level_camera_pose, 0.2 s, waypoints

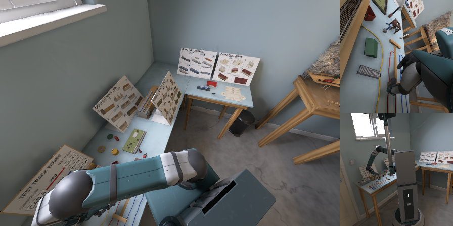R -325 809 -11, 18 96 -23, 78 0 62, 20, tips 17 22 106, 17 72 108, 6 44 74. Base. Camera 858, 0 78 62, 100 0 0
R419702247518596477578500562020t500500500i500500500m500500500 B500500500

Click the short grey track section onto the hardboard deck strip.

R414706249518596477580500560020m500500499
